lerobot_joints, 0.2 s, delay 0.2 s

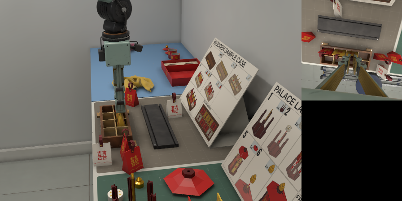R joints -32 51 101 0 28 32, 702 422 109, 0 0 -100, 0 -100 0, 10. Torso joints 225. Camera 644 -803 651, 12 91 -40, 99 -15 -3
{"j1.pos": -32.1, "j2.pos": 51.4, "j3.pos": 100.9, "j4.pos": 0.1, "j5.pos": 27.8, "j6.pos": 32.0, "grip.pos": 6, "t1.pos": 224.6}

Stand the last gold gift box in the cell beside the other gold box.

{"j1.pos": -32.1, "j2.pos": 51.6, "j3.pos": 101.0, "j4.pos": 0.1, "j5.pos": 27.4, "j6.pos": 32.0, "grip.pos": 5, "t1.pos": 224.6}
